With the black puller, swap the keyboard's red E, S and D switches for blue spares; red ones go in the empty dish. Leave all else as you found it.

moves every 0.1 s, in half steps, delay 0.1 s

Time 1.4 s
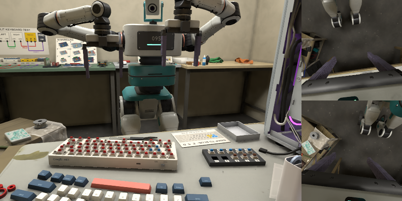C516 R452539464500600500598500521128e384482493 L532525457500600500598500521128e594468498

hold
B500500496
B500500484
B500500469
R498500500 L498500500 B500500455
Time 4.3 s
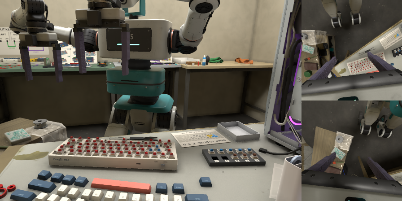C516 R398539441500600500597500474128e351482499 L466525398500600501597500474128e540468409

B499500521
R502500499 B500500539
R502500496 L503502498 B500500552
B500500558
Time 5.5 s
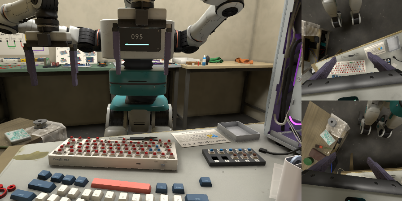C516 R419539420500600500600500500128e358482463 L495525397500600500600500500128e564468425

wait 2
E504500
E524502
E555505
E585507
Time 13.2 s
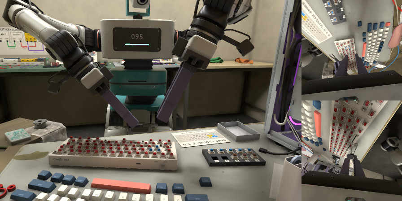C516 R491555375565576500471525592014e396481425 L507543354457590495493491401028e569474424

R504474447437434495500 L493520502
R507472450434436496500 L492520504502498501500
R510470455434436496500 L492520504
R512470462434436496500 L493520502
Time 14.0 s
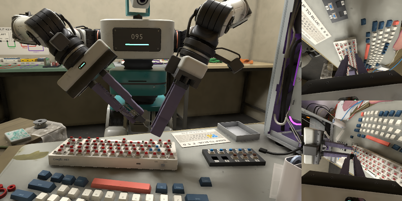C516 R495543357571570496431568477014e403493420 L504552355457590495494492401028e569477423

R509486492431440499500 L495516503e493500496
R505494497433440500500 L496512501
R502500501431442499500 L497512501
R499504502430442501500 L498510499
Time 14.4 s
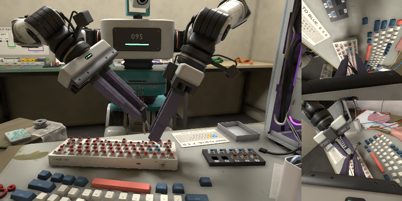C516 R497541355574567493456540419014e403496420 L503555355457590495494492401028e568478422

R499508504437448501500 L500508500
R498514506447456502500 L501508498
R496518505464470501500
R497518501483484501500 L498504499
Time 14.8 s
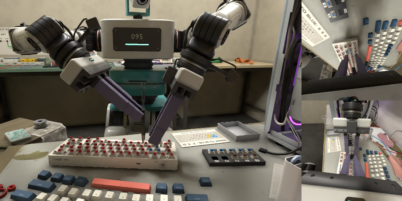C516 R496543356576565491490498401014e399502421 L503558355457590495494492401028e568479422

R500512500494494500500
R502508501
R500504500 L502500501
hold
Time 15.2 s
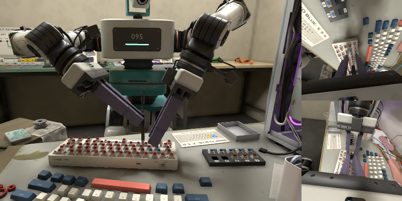C516 R496546356576564491494493400014e399504422 L503558355457590495494492401028e568479422

hold
hold
R500502500497500501500 L492502500
R500506500 L485504500
R500508500497500501500 L477506501
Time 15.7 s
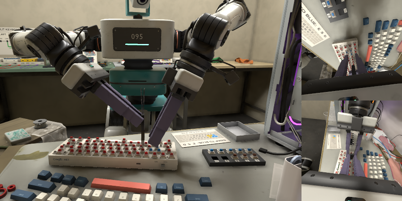C516 R496546356576564491494492400014e399504422 L502558355457590495494492401028e567479422

R500510500 L470508501
R500510500 L472510502
R500510500 L481510500
R500508500 L490508499
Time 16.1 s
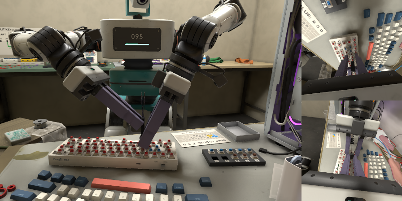C516 R496548356575565490495491401014e398505422 L497560355457590495494492401028e564480421

R500506500 L496506499
hold
hold
L500500500501500498472
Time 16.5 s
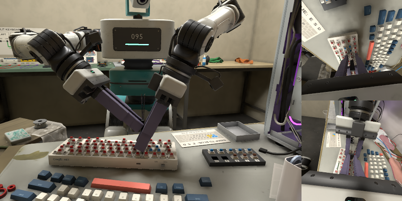C516 R496549356576565490495491401014e398505422 L495561355457590495494492401028e563481420

hold
hold
hold
hold
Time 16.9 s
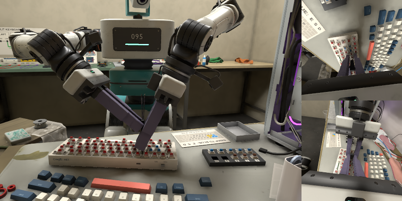C516 R496549356576565490494491401014e398505422 L495561355458591495494492400016e562481420

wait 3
R500502500499498502510
R500502500499498502508
R500502500500500500500
L500500500500500500500
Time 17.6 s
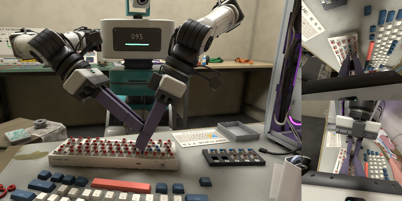C516 R496549356575565490495490401024e399505422 L495561355458591495494492400016e562481420

R498498499500500500540
R492500500500500500540
R483506501500500500540
R478512504499500502540
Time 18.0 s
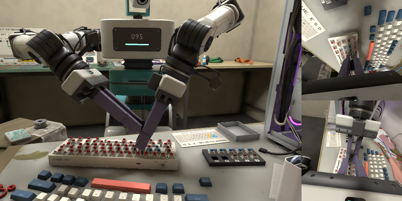C516 R495550356575565490495491401022e398506422 L495561355458591495494492400016e562481420

R479520506501500504540
R488530513502500507540
R493536515501500509526
R496538513501502509500
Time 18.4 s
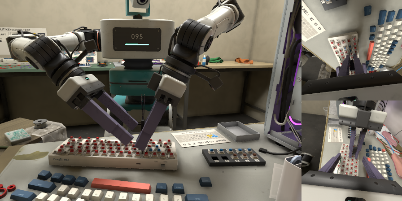C516 R491555358573568490495491401094e395507423 L495561355458591495494492400016e562481420

R497534510
R498530506501500503500
R499526504
R501524503499500502500
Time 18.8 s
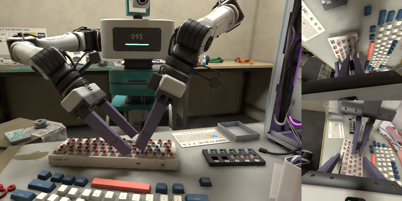C516 R490563360570570491495492400094e395508424 L495561355458591495494492400016e562481420

R499518502
R499524502
L501498498
R501524503 L501492498
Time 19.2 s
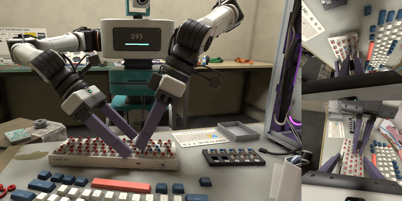C516 R490563360571570491495492400094e395509424 L495561355458591495494492400016e562481420

L499490497500500494500
L495488496499498483500
L493488496500498475500e452484500
L490490497498498472500e448488500
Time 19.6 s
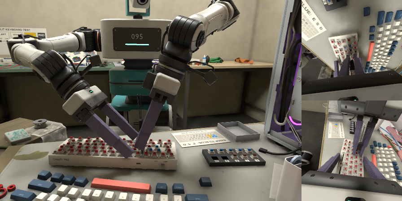C516 R491563360571569490495492401094e395510424 L495561355467594495494493400016e558480420

R495526503 L490490497497498476500e452492500
L490490497496498480500e459498498
L490490497497498484500e467502498
L496506499500498485500
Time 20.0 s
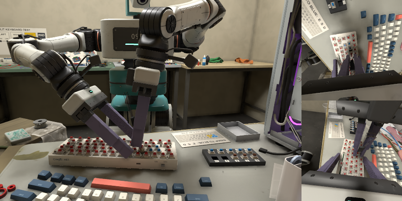C516 R491563360571569490494492400094e395510424 L493559355485599493494492400016e547478420

L498508499501500490500
hold
L501504498500500500500
hold
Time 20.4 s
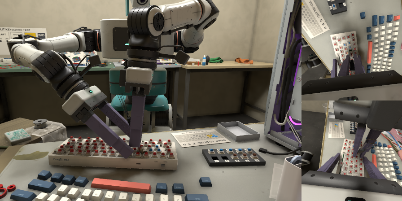C516 R491563360571569490494492400094e395510424 L493560355491599493494492400016e542479420

L501502498
hold
hold
L501504496
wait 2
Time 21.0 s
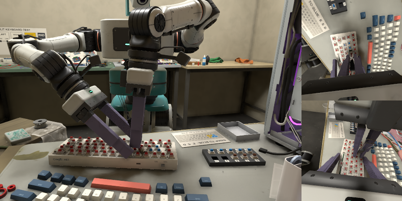C516 R491563360571569491494492400094e395510424 L493560355491599493494492400016e542479419

hold
R496518499 L499494497
R496512499 L502486501
R501494503 L514480509
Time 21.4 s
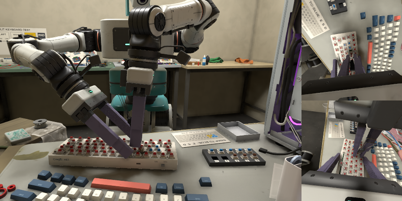C516 R491563360571570491495492400094e395510424 L493560355491599493494493400016e542479419

R510478507498498499500 L529476520501498498500
R532464518498496493500 L554482536501494498500
R551466533499494489460e503492499 L572492550499492497500e590460520
R569474547499492483460e507504498 L583498557499492497500e597466526
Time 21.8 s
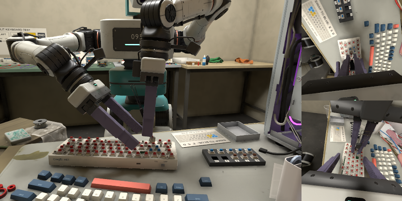C516 R495558363573568492496492400094e395508424 L502555361492599491497491400016e551472422

R582482553498490479460 L586500559501494496500
R585486556498490479500 L586502559502494494500
R585484556500490479460 L588502561501492496500e586490540
R585484558501490477470 L588502561501492496500e589498545
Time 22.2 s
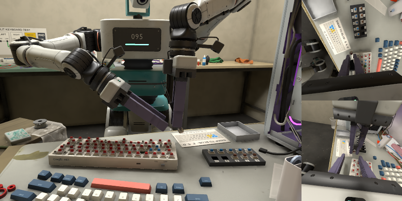C516 R514554375583556497502491400054e397511423 L521555374495599490503490401016e572464430

R585486556499490477500 L586502559501492496500e586506548
R583484555499490477500 L586502559502492494500e585516550
R583484557500490479500 L589500557502492494500e588530555
R583484557500490479500 L589500557499492496500e583532564
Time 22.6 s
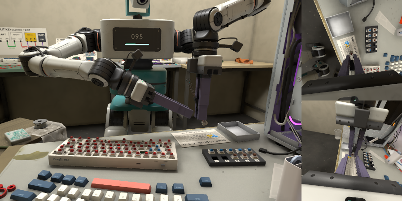C516 R532550388591541504509490401025e404519422 L540555387498599489509489401016e593465441

R579486554498490479500 L585504556499494496500e576540566
R564494543499492483500 L571508547501494496500e560546555
R545502531500494487500 L554514536e544544541
R524510518 L531514520501498496500e523528522
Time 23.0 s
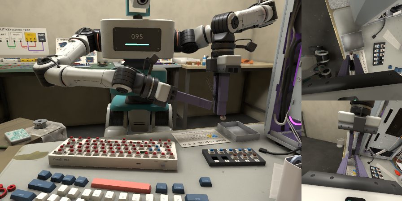C516 R548548399595529510514488402026e415528422 L558556398501599488513488402016e610474455

R508510507 L512512508
R500506500501500498500 L503508503
hold
hold
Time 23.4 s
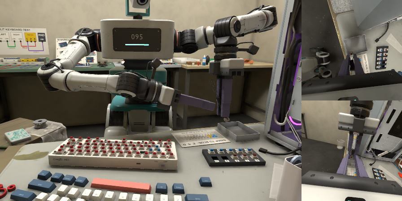C516 R550550400596526511514488402026e417531424 L560558400502599488514488402016e613478458

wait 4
L500498500
hold
hold
hold
R506504500 L500506500
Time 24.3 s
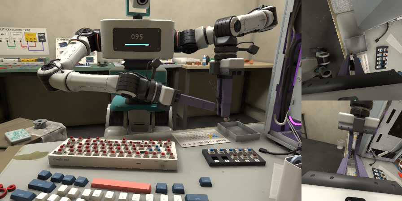C516 R550550400596526511514488402026e417532424 L560558400502599488514488402016e613478458

R512508502 L500514500
R520512504500502500500 L499524502
R523516505 L499528502
R520514504 L499524502
